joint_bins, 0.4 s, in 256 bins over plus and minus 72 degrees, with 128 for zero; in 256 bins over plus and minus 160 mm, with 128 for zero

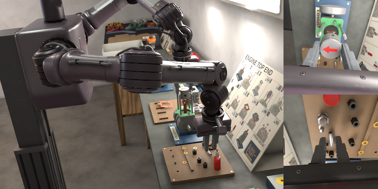R joints 96 43 -112 90 -63 14 41, 518 -191 41, -3 22 -97, -99 -11 0, 17. L joints 121 9 -116 93 -68 29 84, 476 3 179, 0 0 -100, 100 2 0, 40. Torso joints 753. Base. Camera 278 -1108 630, 3 93 -38, 99 -8 -11

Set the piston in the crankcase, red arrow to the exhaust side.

128 128 128 128 128 128 128 39 128 128 128 128 128 128 128 71 128 128 128 128
